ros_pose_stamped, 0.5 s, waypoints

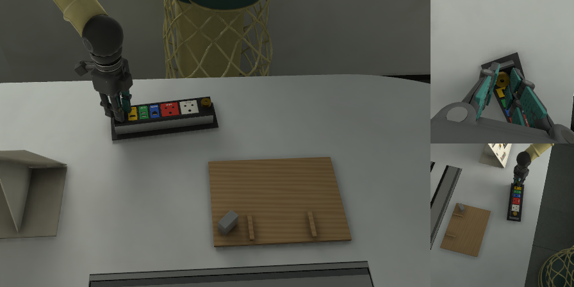R 602 -470 71, 1 0 -100, -73 69 -1, 22. Base. Camera 1429 -487 969, -58 20 -79, 29 96 2
pose: {position: {x: 0.6015, y: -0.4696, z: 0.0713}, orientation: {x: -0.395, y: 0.919, z: -0.004, w: 0.004}}
gripper: {position: 0.0219}
base: {forward: 0.0000, left: 0.0000, turn_left: 0.000}

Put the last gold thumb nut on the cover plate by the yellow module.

pose: {position: {x: 0.6014, y: -0.4696, z: 0.0726}, orientation: {x: -0.446, y: 0.895, z: -0.003, w: 0.004}}
gripper: {position: 0.0369}
base: {forward: 0.0003, left: 0.0001, turn_left: 0.000}
